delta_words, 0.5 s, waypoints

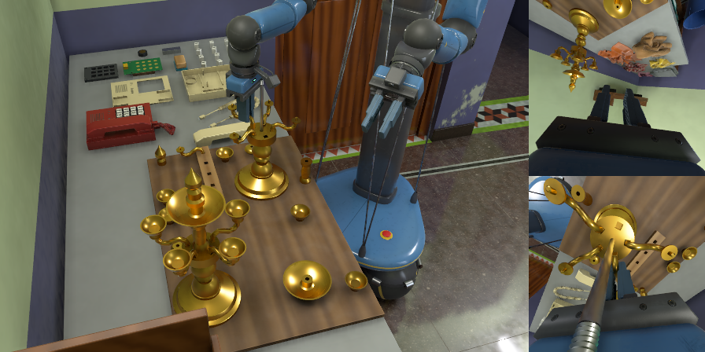R -44 735 1064, 1 100 1, -50 1 -86, 10. L 220 590 811, -48 50 -72, 83 0 -56, 26. Base. Camera 955, 0 66 75, 100 0 0

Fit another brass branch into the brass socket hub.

R down 12 close 10 L right 0 B500500500
